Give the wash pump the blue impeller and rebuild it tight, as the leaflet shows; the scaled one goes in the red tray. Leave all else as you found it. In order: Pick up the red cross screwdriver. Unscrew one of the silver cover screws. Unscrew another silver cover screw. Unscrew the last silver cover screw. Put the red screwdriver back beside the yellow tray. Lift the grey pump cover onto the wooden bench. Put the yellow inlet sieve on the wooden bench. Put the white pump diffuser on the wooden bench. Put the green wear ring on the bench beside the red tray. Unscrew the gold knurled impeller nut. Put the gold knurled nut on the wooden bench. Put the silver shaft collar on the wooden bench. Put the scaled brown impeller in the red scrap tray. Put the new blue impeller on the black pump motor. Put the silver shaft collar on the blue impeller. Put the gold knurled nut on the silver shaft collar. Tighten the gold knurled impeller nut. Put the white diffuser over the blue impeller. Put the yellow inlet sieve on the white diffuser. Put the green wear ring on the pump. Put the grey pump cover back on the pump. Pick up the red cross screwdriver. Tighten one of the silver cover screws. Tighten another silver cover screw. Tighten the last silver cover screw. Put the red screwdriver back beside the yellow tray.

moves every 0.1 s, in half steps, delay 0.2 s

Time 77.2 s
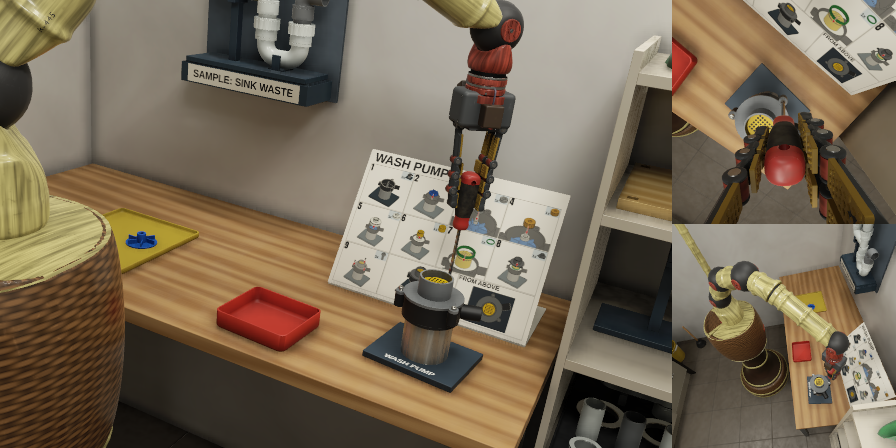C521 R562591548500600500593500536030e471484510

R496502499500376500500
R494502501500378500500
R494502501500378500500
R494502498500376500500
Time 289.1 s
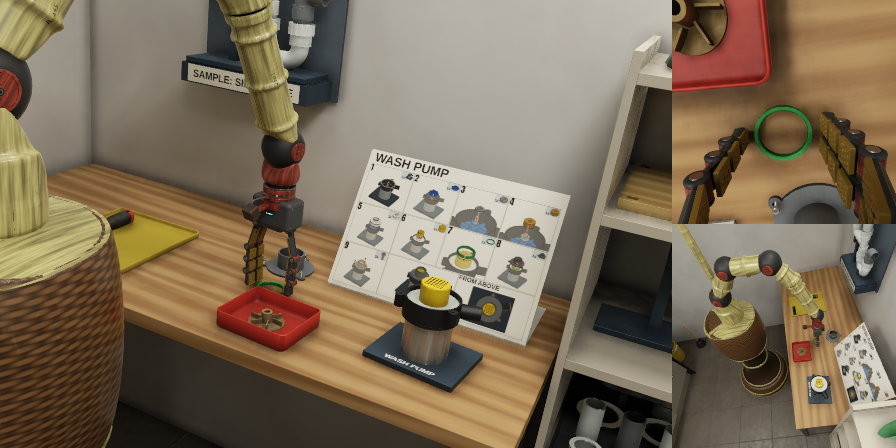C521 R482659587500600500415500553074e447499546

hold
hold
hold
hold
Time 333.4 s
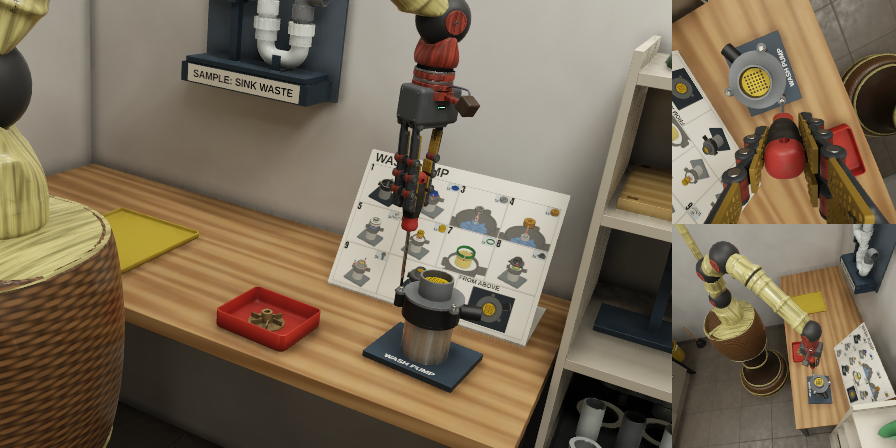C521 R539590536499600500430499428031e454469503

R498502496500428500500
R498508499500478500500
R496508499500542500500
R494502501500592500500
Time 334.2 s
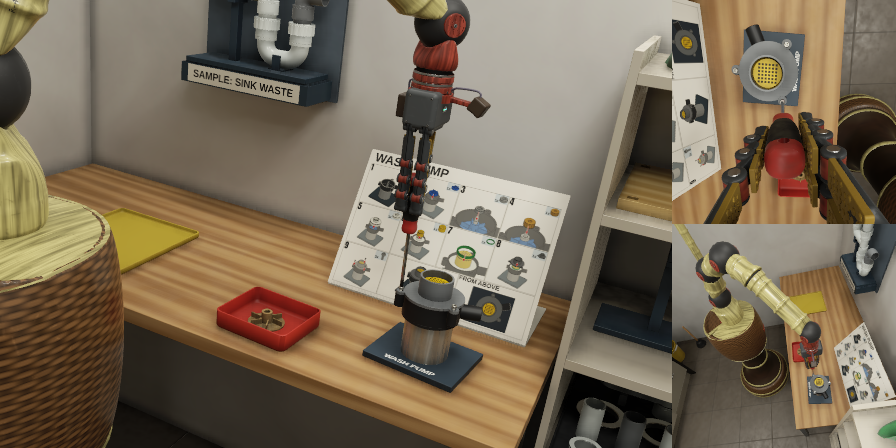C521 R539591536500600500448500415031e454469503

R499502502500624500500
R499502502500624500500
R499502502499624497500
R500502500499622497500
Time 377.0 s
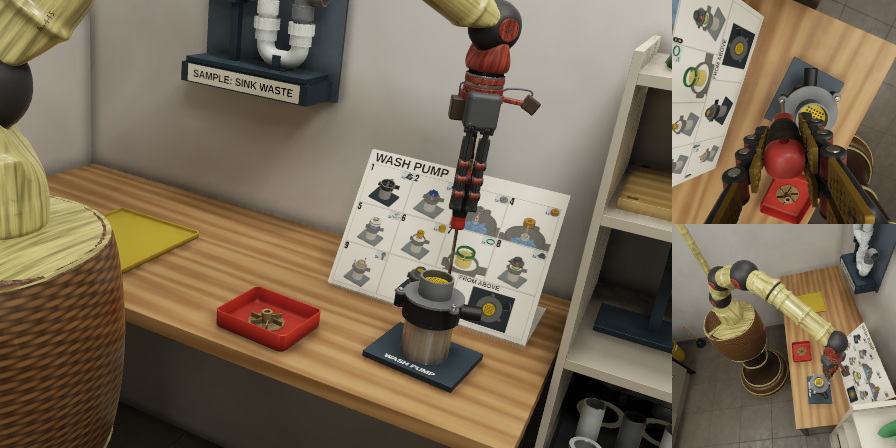C521 R561591547500600500487500401030e470483510

R496502502500622500500
R497502501498622499500
R497502501500624500500
R500502500500624500500
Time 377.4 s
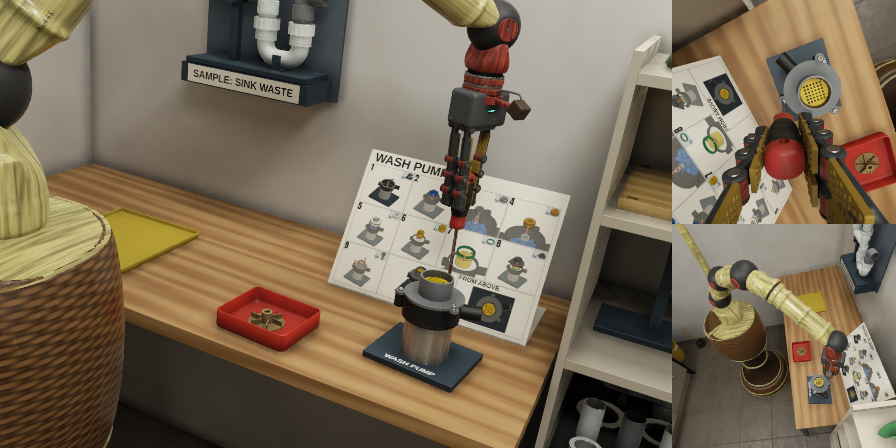C521 R561591548500600500418500443030e470483510

R500502500500622500500
R498502499498622499500
R498502499498624499500
R499502497498624499500
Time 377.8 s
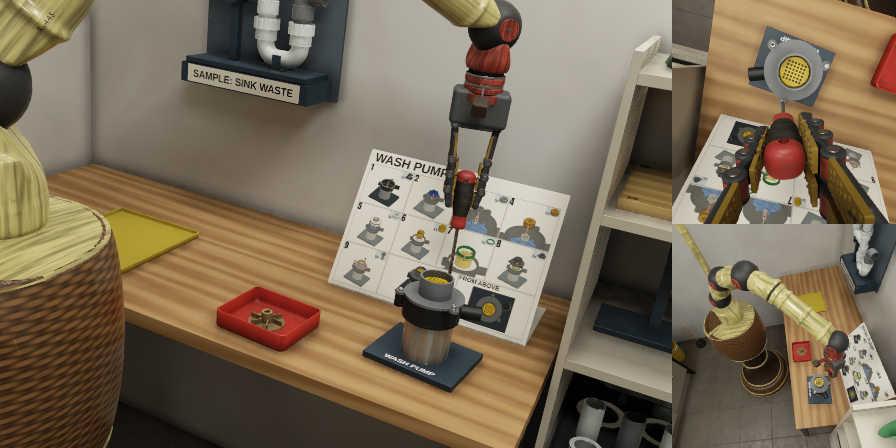C521 R562591548500600500404500527030e471484511

R499502497500622500500
R499502494500622500500
R498502496498622499500
R496502495498624499500
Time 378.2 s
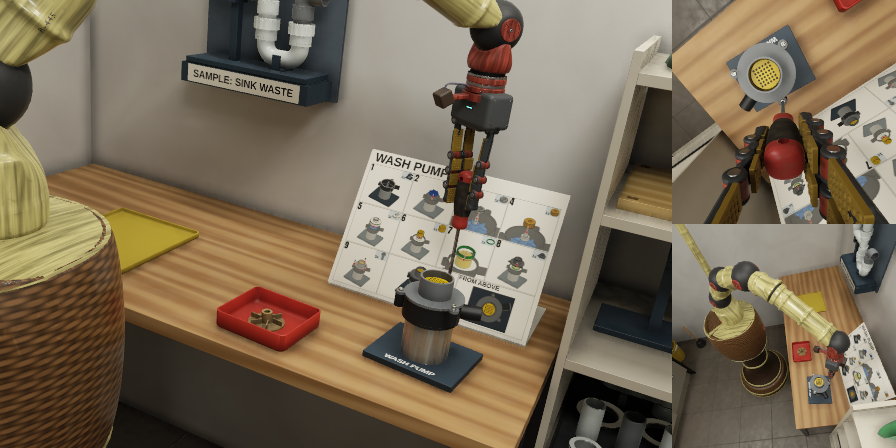C521 R562591549500600500458500591030e471484511

R496502495498624499500
R496502495498622499500
R496502495498622499500
R495502494498622499500
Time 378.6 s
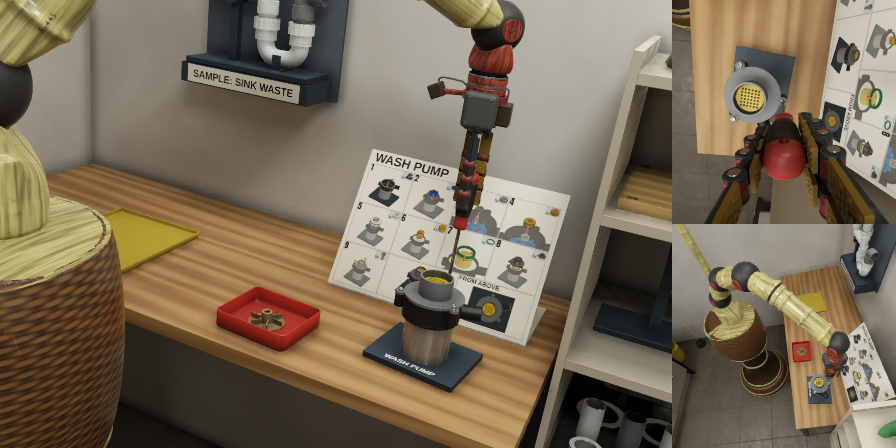C521 R563591548500600500543500590030e471484511

R495502494498624499500
R495502494498616499500
R495502497500574500500
R495502497500530500500
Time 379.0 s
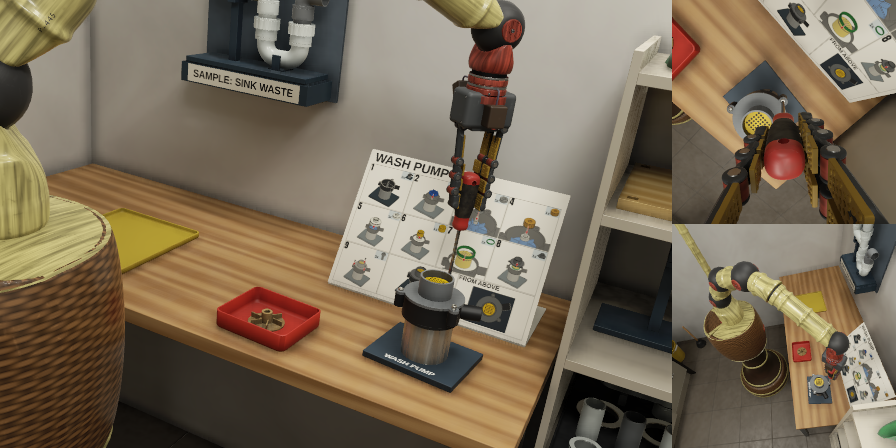C521 R562591547500600500597500526030e471484510

hold
hold
R497494498
R497488498498494499500
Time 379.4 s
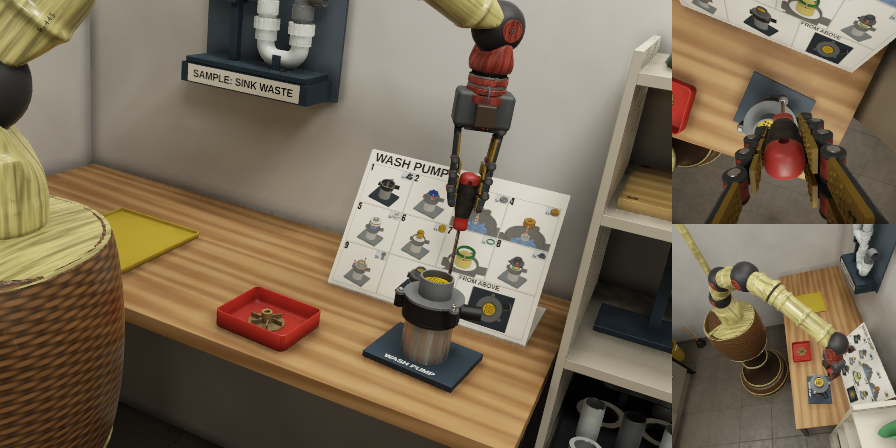C521 R562591547500600500600500493030e471484510

R496486499500452500500
R497490501500408500500
R496494502500384500500
R498496503500380500500
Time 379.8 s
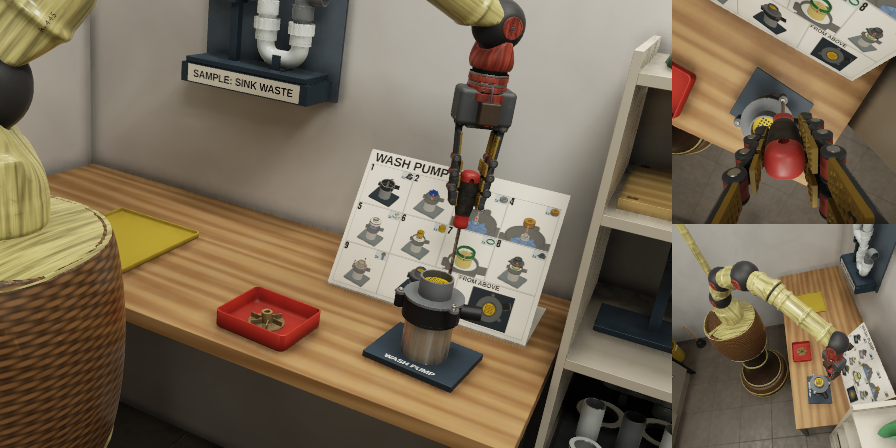C521 R562590547499600500599501516030e471483510

R497496501500380500500
R497496501500380500500
R494494501502380501500
R494494501502380501500
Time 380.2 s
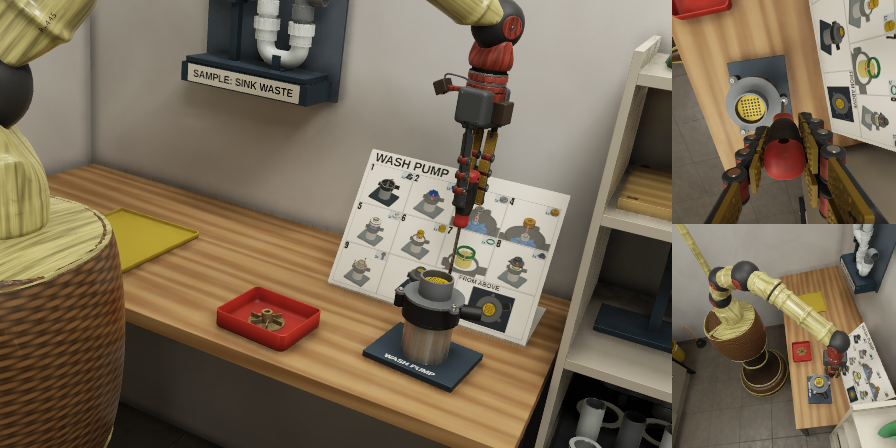C521 R563590548500600499552501585030e471484511

R494496501500380500500
R494496501500378500500
R494496501500378500500
R494496498502380501500
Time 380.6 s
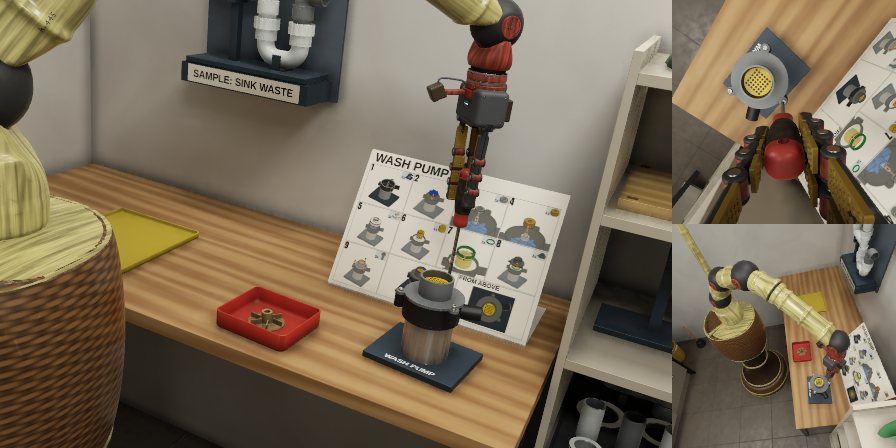C521 R562590548500600499469500595030e471483511

R494496498502380501500
R494494498501380498500
R495494497501380498500
R493496495500378500500
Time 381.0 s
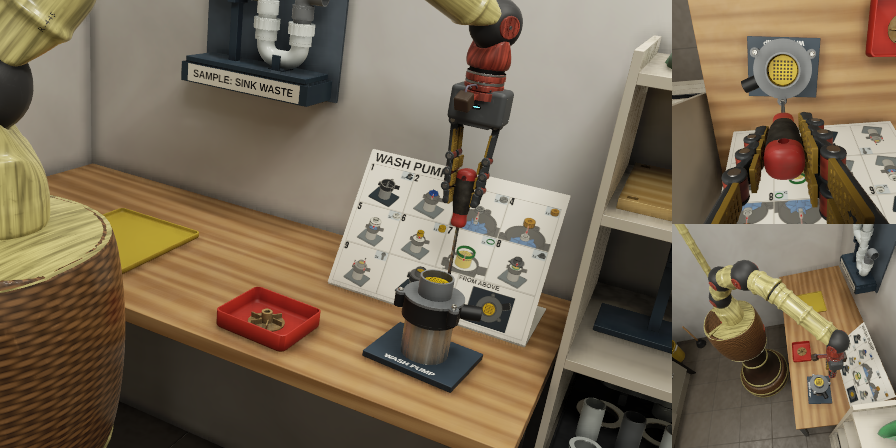C521 R562590549500600500407500538030e470483511

R495496497500378500500
R495496497500380500500
R496494495500380500500
R496494495500380500500
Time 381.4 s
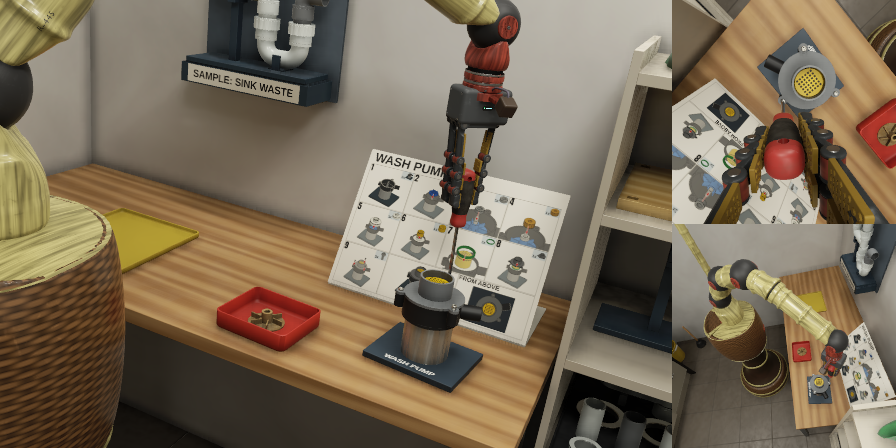C521 R561590548500600500412500453030e470483510

R498494496502380501500
R498498496502386501500
R498504496500426500500
R497508498501480498500
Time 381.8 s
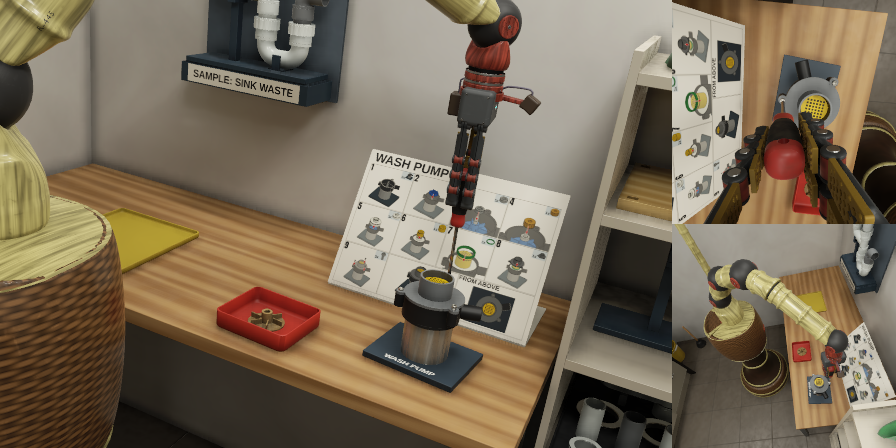C521 R561590547499600500478500402030e470482510

R496506499501544498500
R496502499500592500500
R497502501500616500500
R496502502500622500500
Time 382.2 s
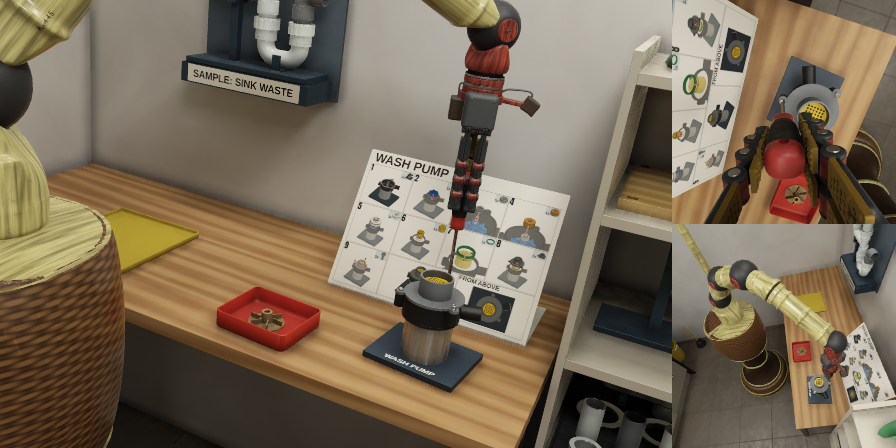C521 R561591547500600500478500402030e470483510

R496502502500622500500
R497502501500622500500
R499502502500624500500
R500502500500624500500
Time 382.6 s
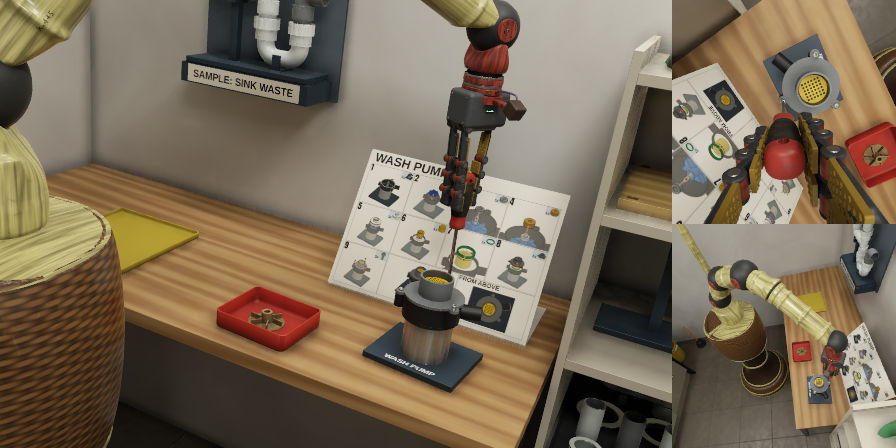C521 R561591548500600500412500453030e470483510

R500502500498622499500
R498502499498622499500
R498502499498624499500
R499502497501624498500
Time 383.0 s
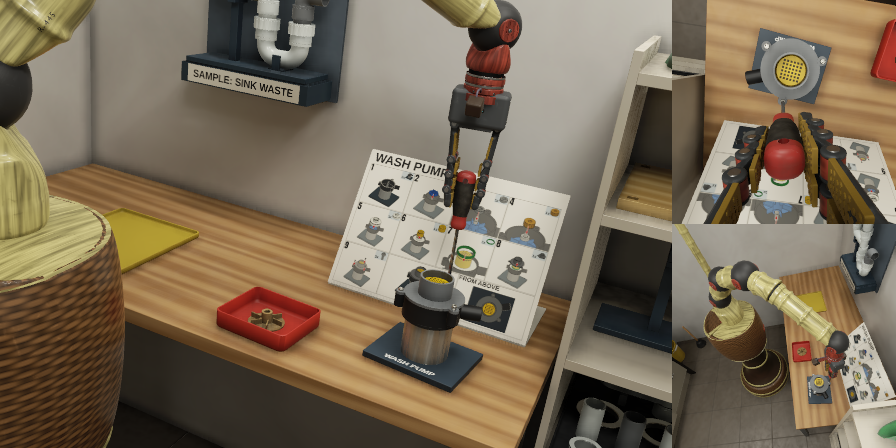C521 R562591549500600500407500537030e471484511

R499502494500622500500
R499502494498622499500
R498502496498622499500
R498502496498622499500
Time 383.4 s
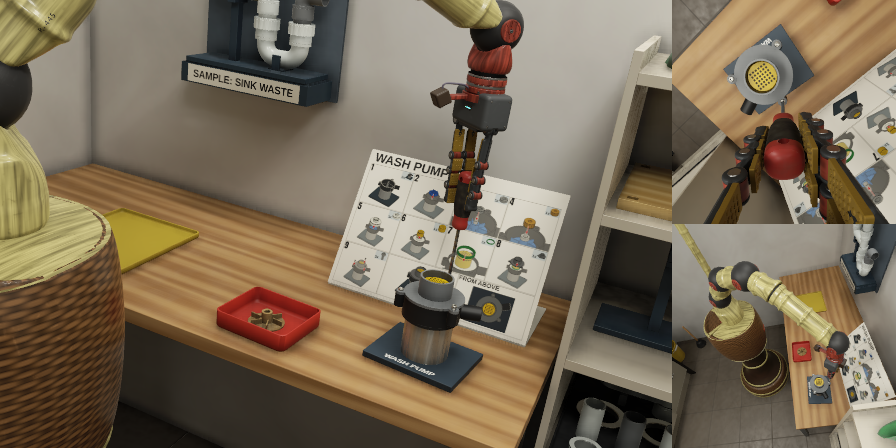C521 R562591548500600500468499595030e471484511

R496502495498624499500
R496502495498624499500
R495502494498622499500
R495502494498622499500
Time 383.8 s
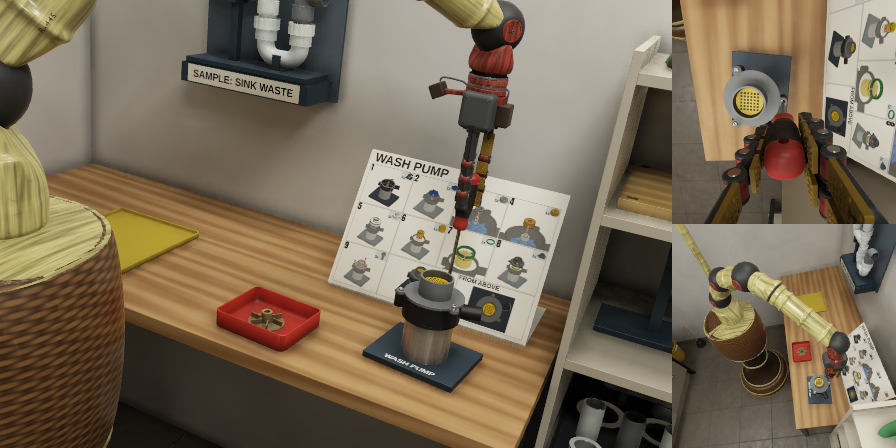C521 R563591548500600500552500585030e472484511

R495502494498624499500
R495502494500616500500
R495502497500574500500
R495502497498530499500
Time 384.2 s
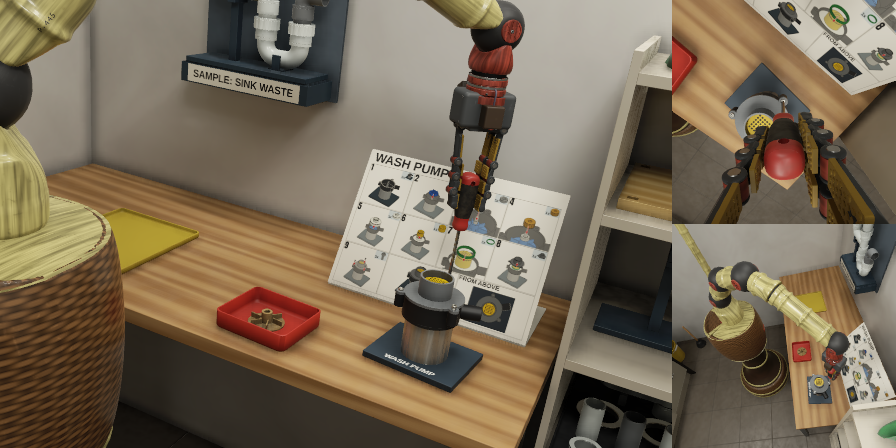C521 R562591547500600500599500516030e471484510

hold
hold
R497494498
R497488498500494500500
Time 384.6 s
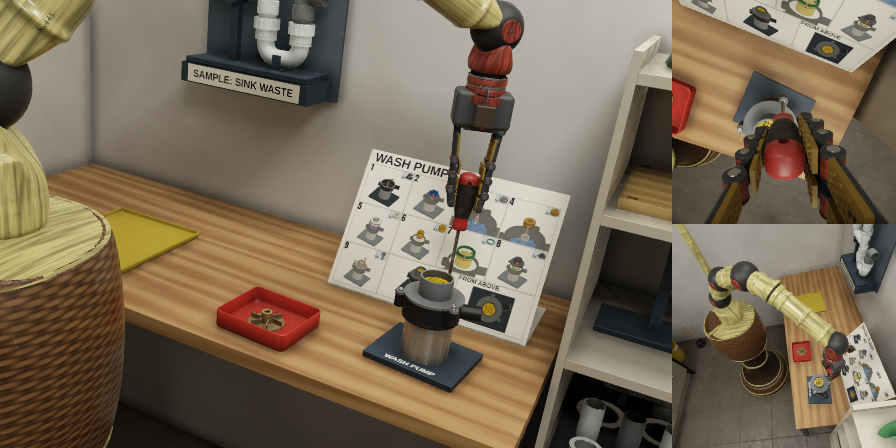C521 R562591547500600500600500494030e471484510

R498486499500452500500
R497488501500408500500
R496494502500384500500
R496496502500380500500
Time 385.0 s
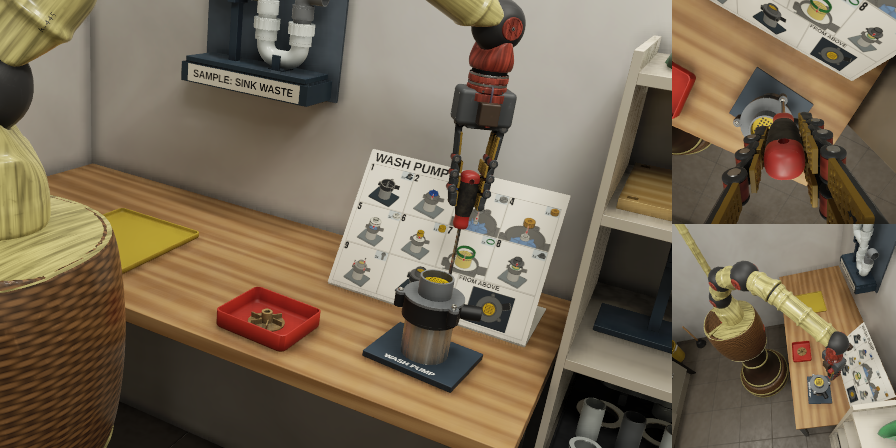C521 R563590547500600500599500516030e471483510

R499496502500380500500
R499496502500380500500
R496496502502380501500
R494496501502380501500
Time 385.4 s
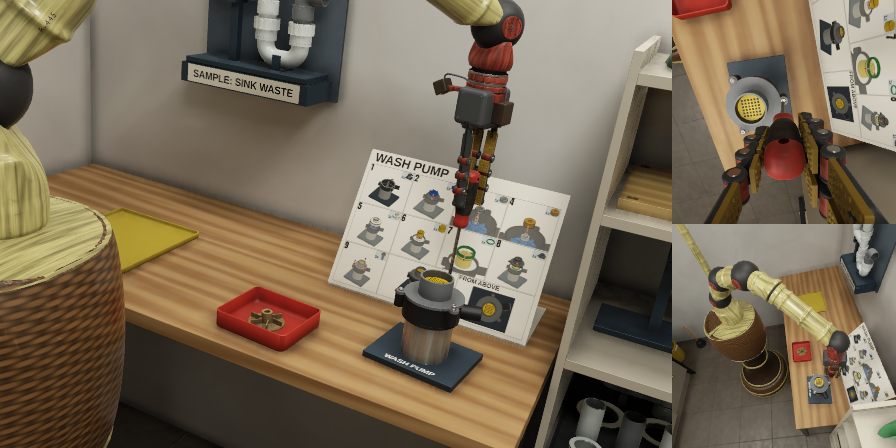C521 R563590548500600499552500585030e471484511

R493494500500380500500
R493494500500378500500
R494494501500378500500
R496496499500380500500
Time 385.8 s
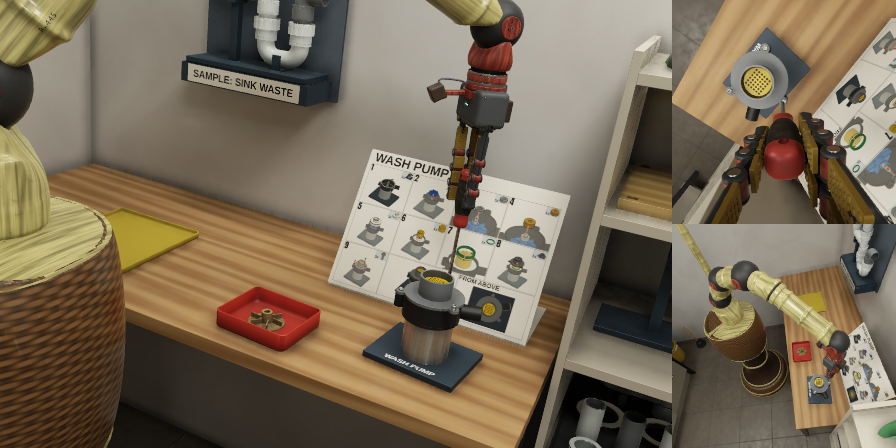C521 R562590548500600500469500595030e471484511

R494496498500380500500
R494496498502380501500
R494496498502380501500
R495496497501378498500
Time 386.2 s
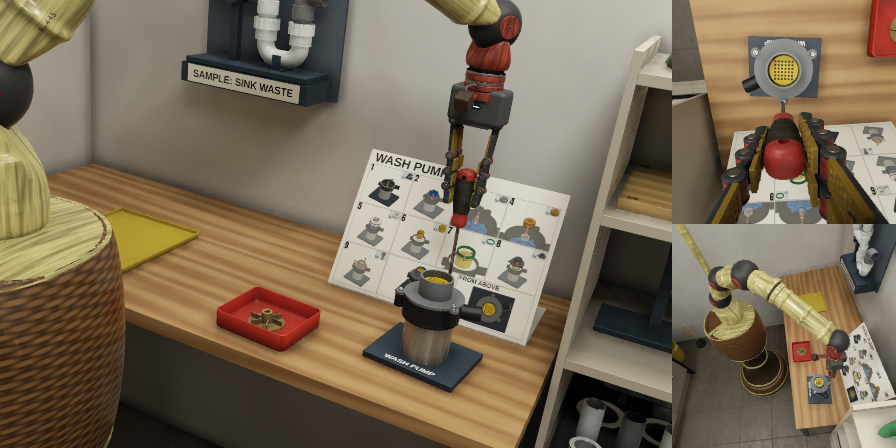C521 R562590548500600500407500537030e470483511

R493496495501378498500
R493494495500380500500
R496494495500380500500
R498496496500380500500
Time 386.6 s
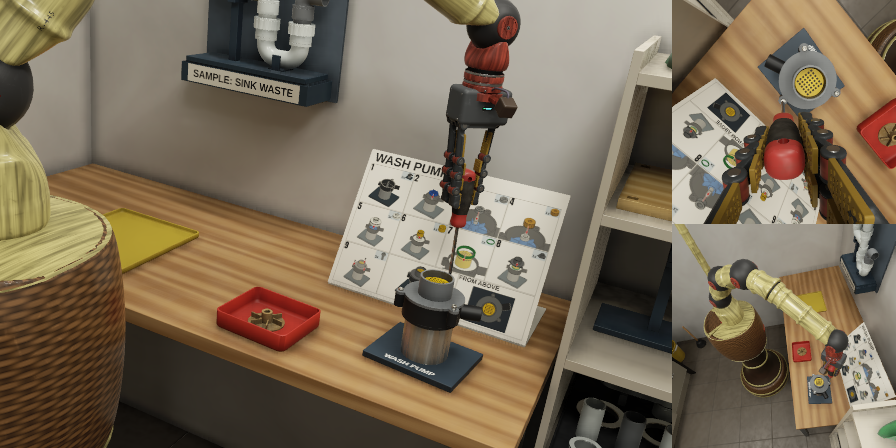C521 R561590548500600500412500453030e470482510

R498496496500380500500
R498498496500386500500
R498502496502426501500
R497508498
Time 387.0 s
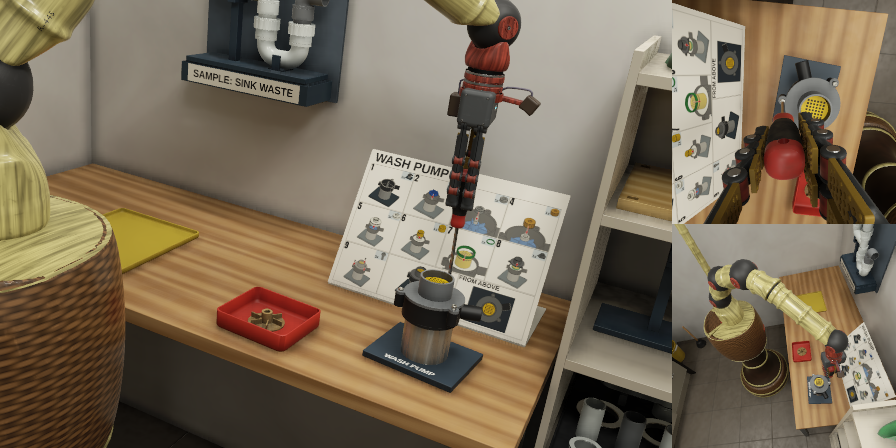C521 R561590548500600500478500402030e470483510

R497506498500496500500
hold
hold
R496502499500546500500
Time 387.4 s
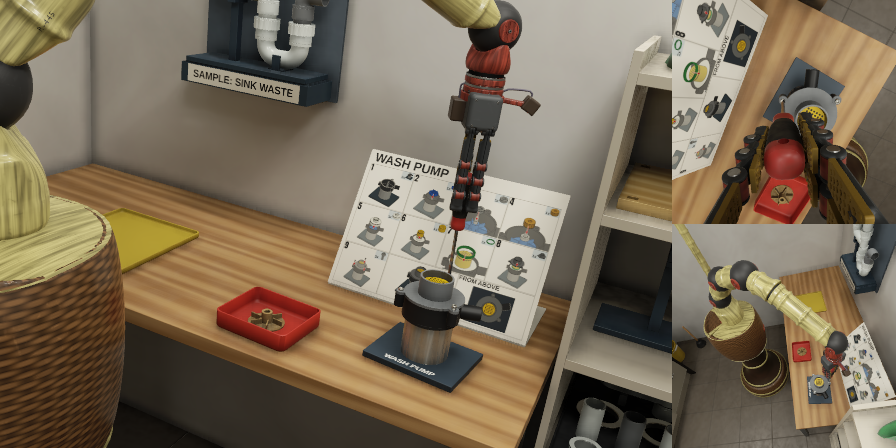C521 R561591547500600500500500400030e470483510

R496502499500592500500
R496502499500614500500
R496502499500616500500
R497502501498618499500
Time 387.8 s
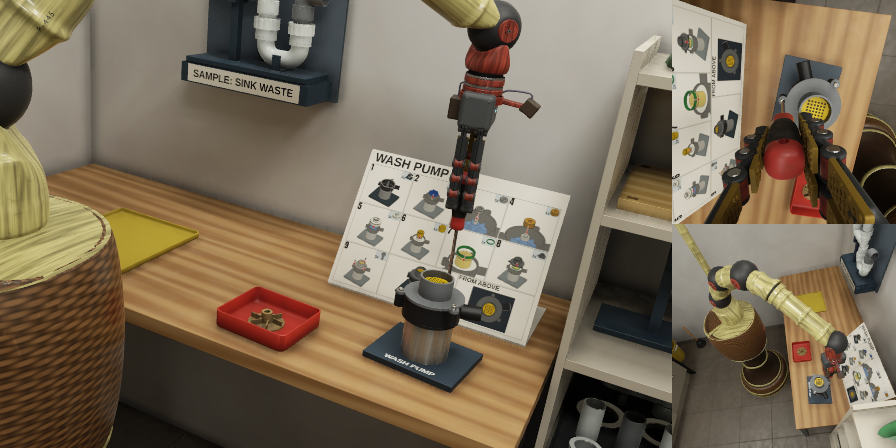C521 R561591548500600500461500408030e471483510

R497502501498614499500
R497502501498602499500
R498502499500588500500
R498502499500580500500
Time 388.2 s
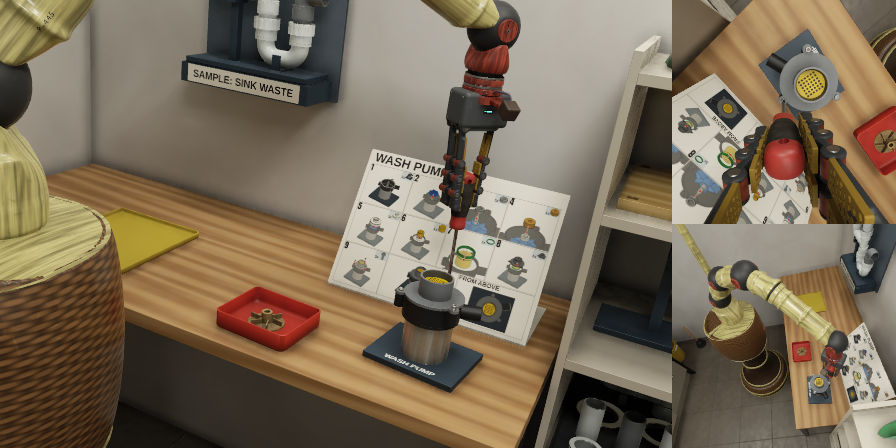C521 R561591548500600500406500465030e470483511

R498502499500578500500
R498502499498578499500
R498502499498578499500
R497502498498578499500
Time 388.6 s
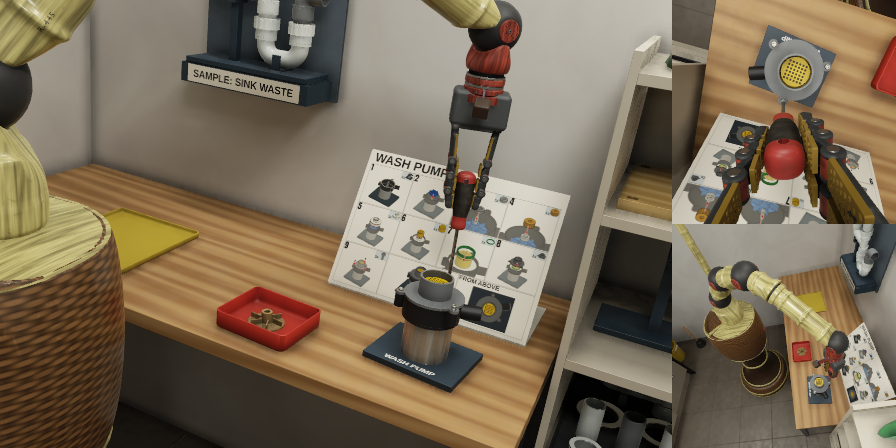C521 R562591548500600501402500521030e471484511

R497502498498574499500
R497496498500494500500
hold
hold
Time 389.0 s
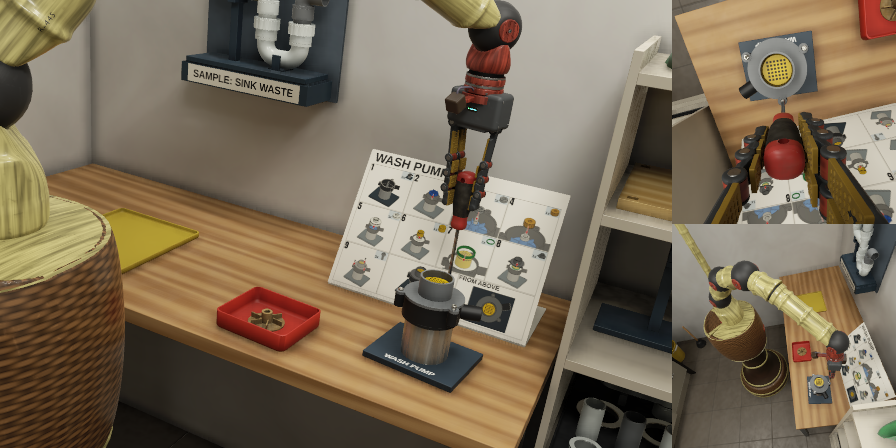C521 R562591549500600500423500563030e471484511

hold
hold
R497498498498528499500
R497502498498556499500
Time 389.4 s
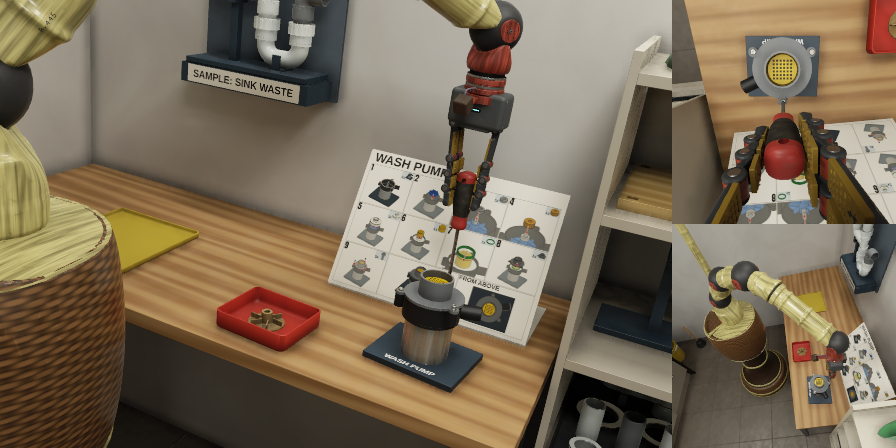C521 R562591549500600500413500550030e471484511

R497502498498568499500
R497502498498568499500
R498502496500570500500
R498502496500566500500
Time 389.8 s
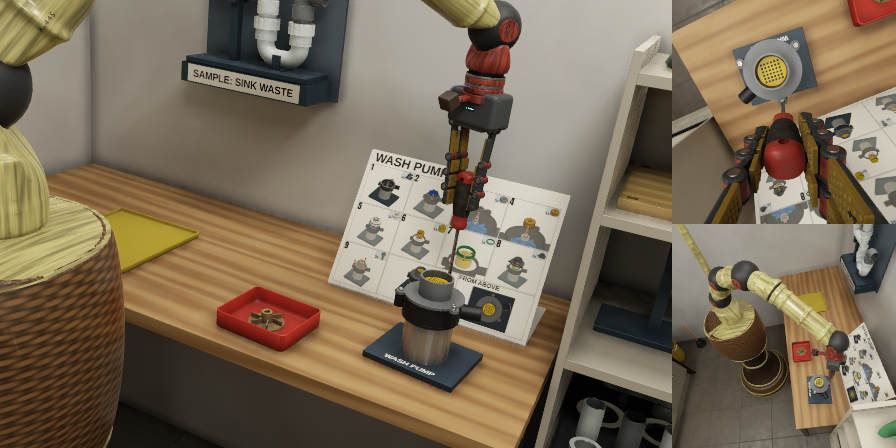C521 R562591549500600500436500577030e471484511

R498502496500544500500
hold
hold
hold
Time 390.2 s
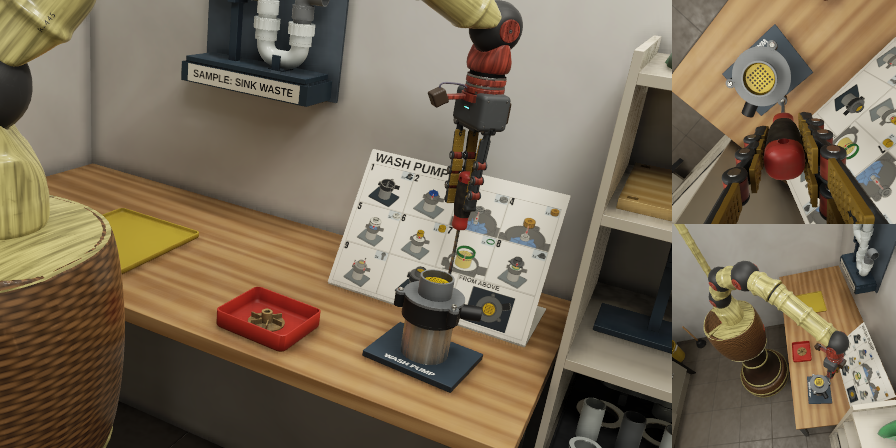C521 R562591548500600500467500594030e471484511

R497502498498496499500
R497500498498490499500
R497490498
R497478498500488500500
R502468494500456500500
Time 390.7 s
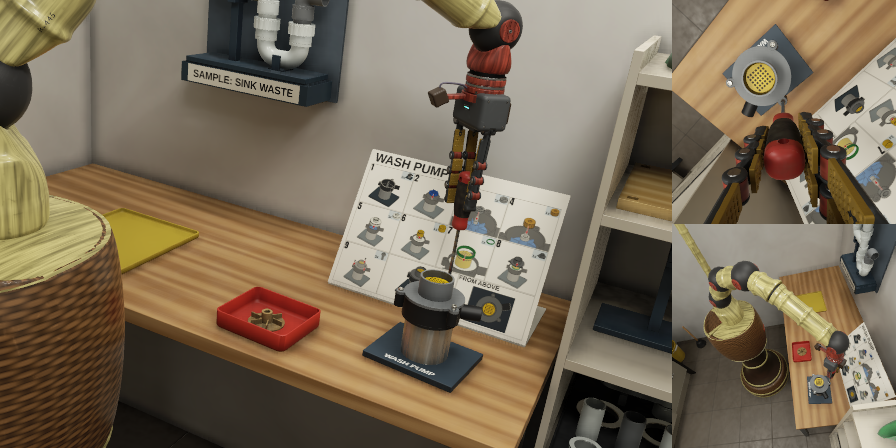C521 R562591548500600500464500593030e471484511

R505466489500420500500
R511472481500400500500
R517474473500396500500
R522474462500396500500
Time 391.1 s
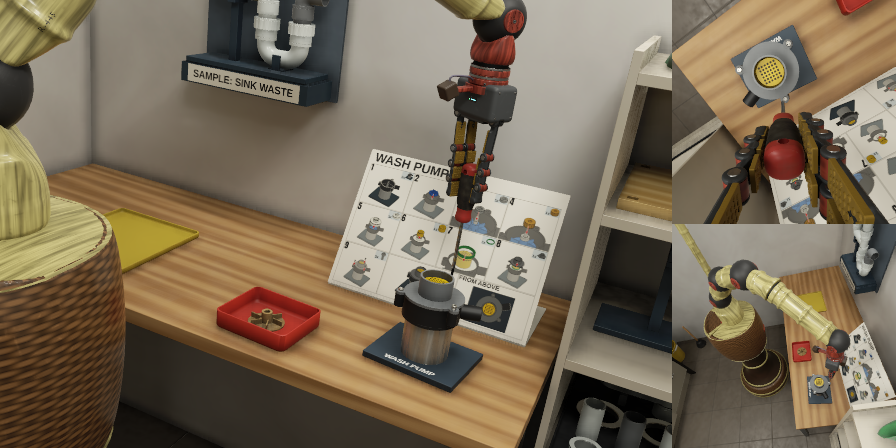C521 R563587547500600500438500578030e470483510

R517472451500396500500
R505478443500396500500
R495482441501396498500
R482488441501396498500
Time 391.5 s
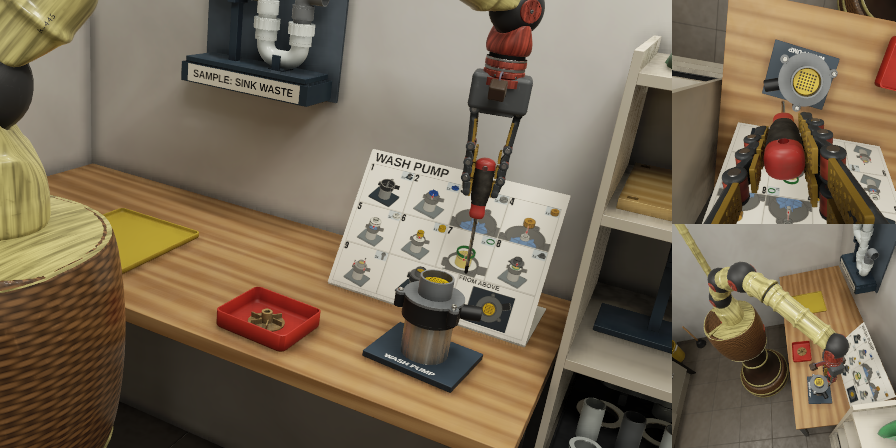C521 R567582540500600500401500515030e472482506

R474492446500396500500
R470496455498396499500
R471496465500394500500
R474496477500394500500
